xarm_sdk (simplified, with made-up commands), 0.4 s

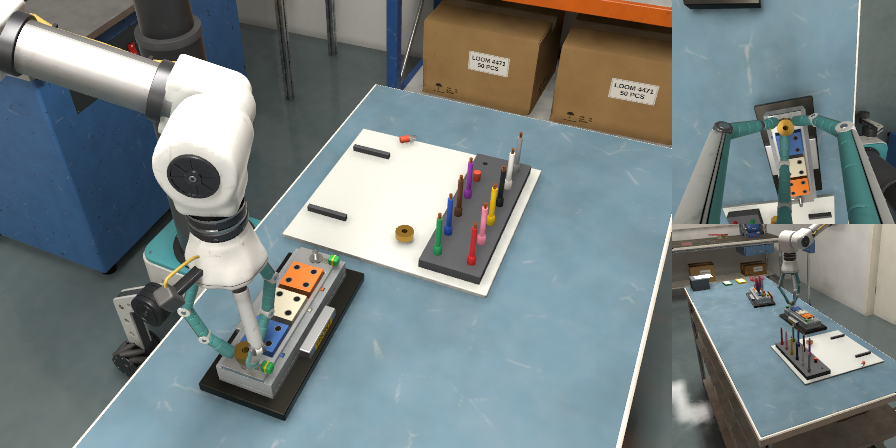R 500 -528 79, 0 1 -100, -80 60 1, 22, tips 0 -15 200, 17 10 199, -15 10 199. Base. Camera 868 -935 754, -37 64 -67, 89 46 -5
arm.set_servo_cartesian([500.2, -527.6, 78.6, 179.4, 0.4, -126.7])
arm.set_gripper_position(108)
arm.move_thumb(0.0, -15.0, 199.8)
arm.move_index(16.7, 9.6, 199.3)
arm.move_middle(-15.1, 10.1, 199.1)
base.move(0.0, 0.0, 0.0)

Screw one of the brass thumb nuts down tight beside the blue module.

arm.set_servo_cartesian([499.6, -528.0, 72.7, 179.4, 0.4, -126.8])
arm.set_gripper_position(34)
arm.move_thumb(0.0, -7.7, 197.3)
arm.move_index(6.0, 4.2, 195.7)
arm.move_middle(-6.1, 4.2, 196.1)
base.move(0.0, 0.1, 0.0)
